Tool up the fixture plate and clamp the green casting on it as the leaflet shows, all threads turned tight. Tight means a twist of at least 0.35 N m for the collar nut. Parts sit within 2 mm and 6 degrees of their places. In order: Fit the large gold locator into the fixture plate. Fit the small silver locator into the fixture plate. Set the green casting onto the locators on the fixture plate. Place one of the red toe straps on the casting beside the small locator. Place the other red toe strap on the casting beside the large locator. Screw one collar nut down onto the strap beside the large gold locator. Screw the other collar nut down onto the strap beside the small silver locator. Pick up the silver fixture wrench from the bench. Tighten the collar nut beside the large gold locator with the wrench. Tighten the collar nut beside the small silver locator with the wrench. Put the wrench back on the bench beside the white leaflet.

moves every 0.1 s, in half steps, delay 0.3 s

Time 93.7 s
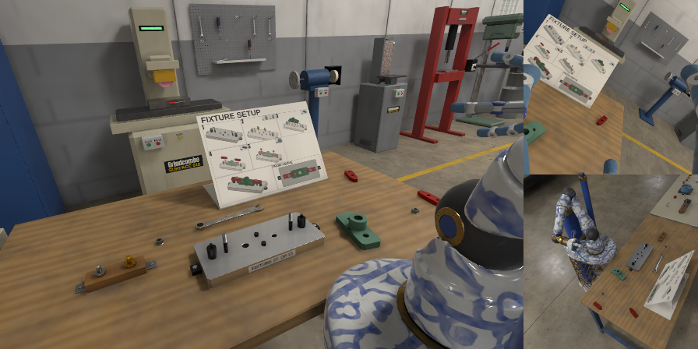C524 R603525382447508584584497554142t500418647i571541647m429541647e582478285

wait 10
R500498500t500506500i495497500m505497500
R500496500t500512500i490494500m510494500
Rt500511500i490494500m510494500
Rt500509499i491495499m509495499
Rt500506500i491495500m509495500
Rt500505500i490495500m510495500
Rt500506500i490494500m510494500
R500496500t500507500i490494500m510494500
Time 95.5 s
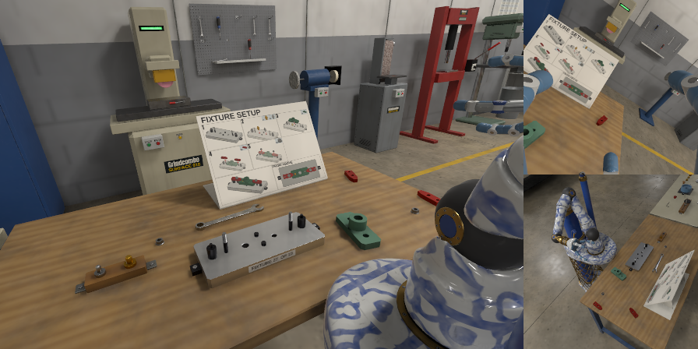C524 R603525382447508584584497554122t500431647i559534647m441534647e582478284

R500484500t500508500i490494500m510494500e500486500
R500468500t500508500i490494499m510494499e502468501
R500458500t500508500i490494495m510494495e502456501
R500456500t500508500i490494491m510494491e500456500
R500462500t500509500i489494487m511494487e502460501
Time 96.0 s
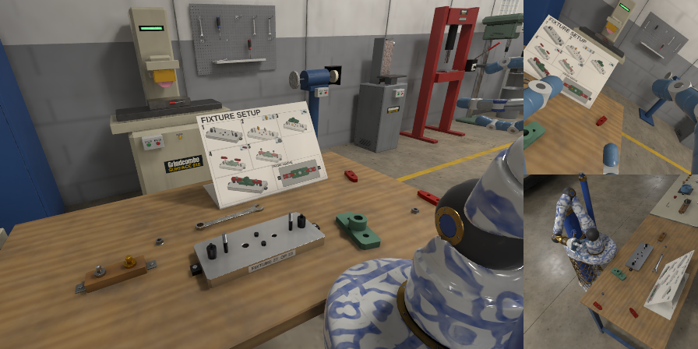C524 R603523382447508584584497554093t500441647i545526647m455526647e582477284

R499478502t500510497i490494490m510494490e502474501
Rt500512492i490494494m510494494
Rt500512488i491495498m509495498
Rt500512489i495497500m505497500
Rt500510493i496498500m504498500
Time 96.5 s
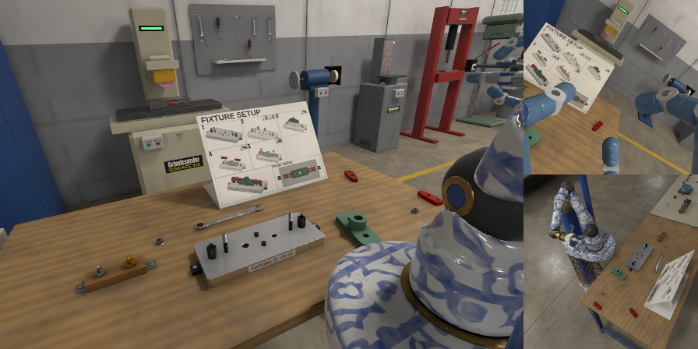C524 R603514382447508584584497554058t500454646i528516634m472516634e582467284

Rt500508497
Rt500506499
Rt500505500 B499505500
Rt500494501i498499499m502499499 B497514500
R497498497t500503500i500500501m500500501 B494524500
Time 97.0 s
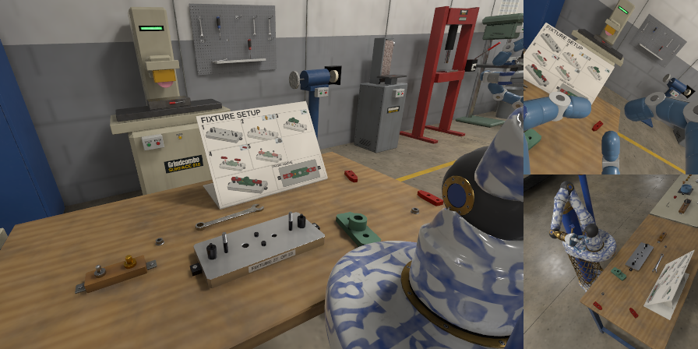C524 R603514382447508584584497554033t500472633i520511633m480511633e582467284

Rt500503500i501500500m499500500 B492530500
Ri501500500m499500500 B492533499
B492533499
B493528500
B495519500
